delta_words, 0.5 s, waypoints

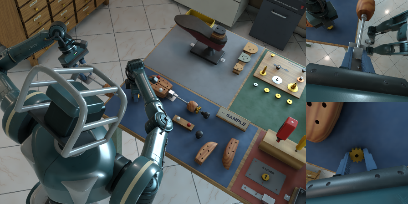R 14 1292 917, 3 100 -1, 15 -1 -99, 33. L -192 1090 869, 47 82 -34, -58 0 -81, 22. Base. Camera 1308, 6 82 56, 100 -8 0

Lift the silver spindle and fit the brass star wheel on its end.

R right 27 up 40 near 34 tipaway 6 ccw 20 tipleft 6 close 33 L up 1 tipaway 0 close 21 B500500500
